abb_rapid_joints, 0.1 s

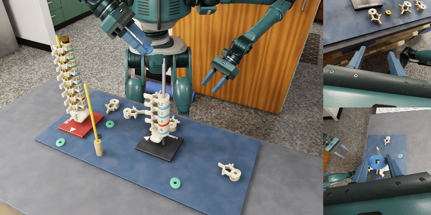R joints 118 31 -110 75 -35 56 -46, 573 -50 393, 17 70 -69, 97 -23 0, 45. L joints 93 83 -126 131 -98 20 -19, 357 199 113, 35 -62 -70, -87 -49 0, 55. Torso joints 383. Base. Camera 1246 -26 701, -79 3 -61, 3 100 0
T_ROB_R: MoveAbsJ [117.7,31.2,-110.0,74.8,-34.8,56.2,-46.4], vmax, fine, tool0;
T_ROB_R: g_MoveTo 45.0;
T_ROB_L: MoveAbsJ [93.2,82.6,-126.0,131.0,-97.7,20.5,-18.9], vmax, fine, tool0;
T_ROB_L: g_MoveTo 55.2;
Set_torso [382.6];
Set_base [0.0,0.0,0.0];

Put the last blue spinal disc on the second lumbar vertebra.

T_ROB_R: MoveAbsJ [117.6,28.9,-110.2,73.5,-35.2,55.4,-45.0], vmax, fine, tool0;
T_ROB_R: g_MoveTo 37.4;
T_ROB_L: MoveAbsJ [93.2,82.6,-126.1,130.8,-97.3,20.4,-19.4], vmax, fine, tool0;
Set_base [0.1,0.0,0.0];
